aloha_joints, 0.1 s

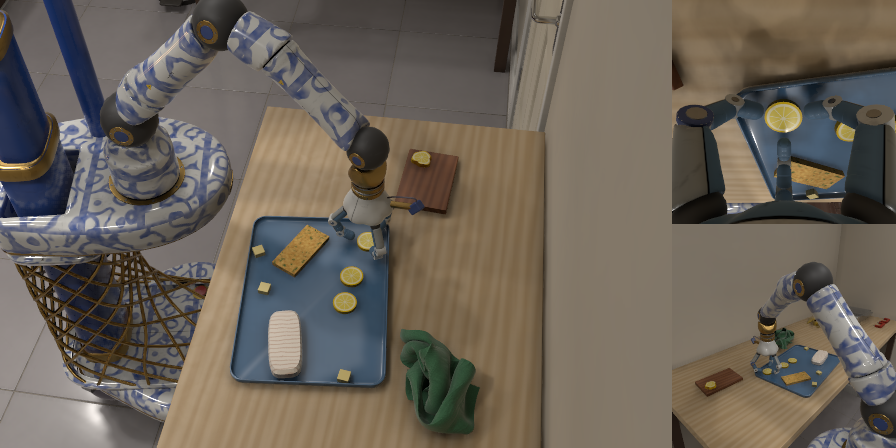R joints 10 35 -20 93 14 55 98, 516 -205 13, 0 0 -100, -68 -73 0, 49, tips 0 -33 133, 28 16 133, -29 17 133. Torso joints 468. Base. Camera 466 -1212 1274, -1 64 -77, 100 -3 -3
[0.173, 0.617, -0.350, 1.616, 0.249, 0.953, 1.709, 0.35, 0.000, -0.033, 0.133, 0.028, 0.016, 0.133, -0.029, 0.017, 0.133, 0.468, 0.000, 0.000, 0.000]

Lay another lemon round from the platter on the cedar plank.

[0.175, 0.628, -0.346, 1.624, 0.255, 0.932, 1.705, 0.35, 0.000, -0.032, 0.133, 0.028, 0.016, 0.133, -0.028, 0.017, 0.133, 0.468, 0.000, 0.000, 0.000]
